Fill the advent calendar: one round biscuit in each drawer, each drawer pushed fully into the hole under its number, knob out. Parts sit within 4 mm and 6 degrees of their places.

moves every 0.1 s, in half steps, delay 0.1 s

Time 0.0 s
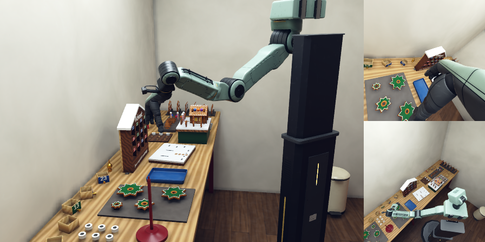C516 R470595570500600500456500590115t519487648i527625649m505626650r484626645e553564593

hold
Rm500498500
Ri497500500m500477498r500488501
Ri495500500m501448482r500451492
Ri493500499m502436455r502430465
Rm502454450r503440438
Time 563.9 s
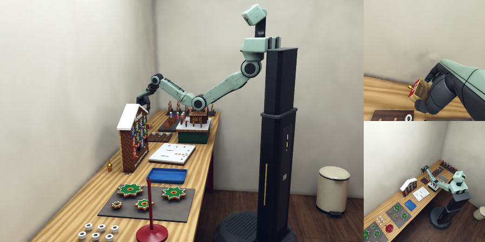C516 R429636810500600500417500555034t519520649i519592650m508554575r487551568e529617771

R530414495
R526424496
R517444498
R510468500
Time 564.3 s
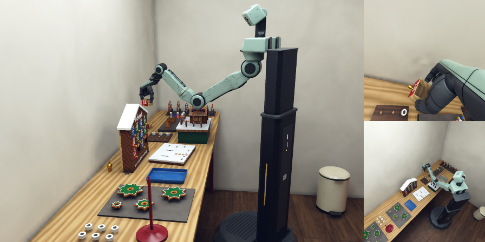C516 R435618809500600500417499555034t519520649i519592650m508554575r487551568e527614772

R504486501
R500496500
hold
hold
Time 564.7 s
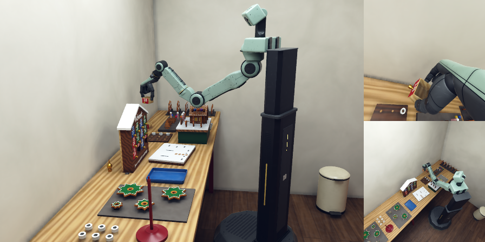C516 R436615809500600500417500555034t519520649i519592650m508554575r487551568e526613773

hold
R500498500
R500492500e500492500
R500480500e502480500
R502466500e502468500
R502454500e500458502
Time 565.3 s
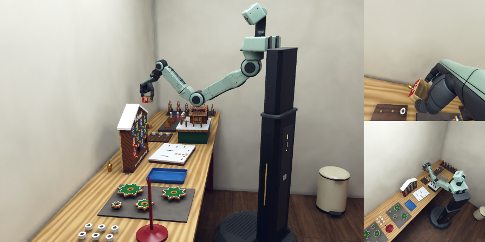C516 R436613809500600500417500555034t519520649i519592650m508554575r487551568e526610773

R500446500e496452501
R500452500e498456501
R500460500e500462500
R500466500e502464500
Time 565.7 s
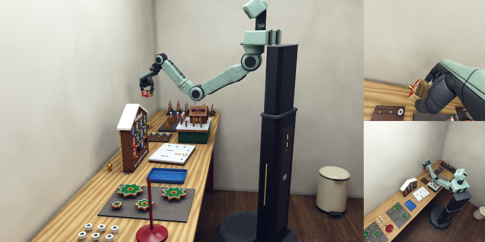C516 R436602809500600500417500555034t519520649i519592650m508554575r487551568e525600773

R500462500e502462500
R500458500e500460500
R500460500e500462500
R500464500e502464500
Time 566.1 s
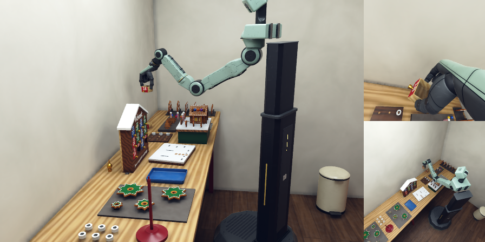C516 R436593809500600500417500555034t519520649i519592650m508554575r487551568e525591773

R500462500e502462500
R500464500e502464499
R502476500e504472499
hold
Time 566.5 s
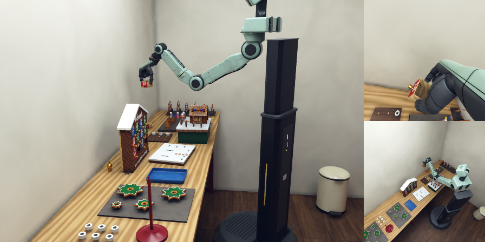C516 R436585809500600500417500555034t519520649i519592650m508554575r487551568e525583773

R500498500
hold
hold
hold
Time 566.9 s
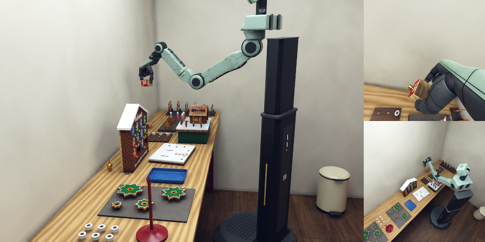C516 R436584809500600500417500555034t519520649i519592650m508554575r487551568e526581773

R509506488500494500500
R516514477500488500500
R520518470500482500500
R523520464500480500500
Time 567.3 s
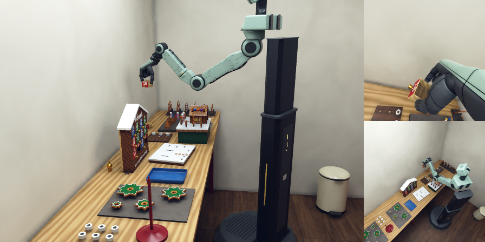C516 R438586807500600500414500551034t519520649i519592650m508554575r487551568e527584772

R532528454500474500500
R539534444498468500500
R541538440498466500500
R542540438498464500500
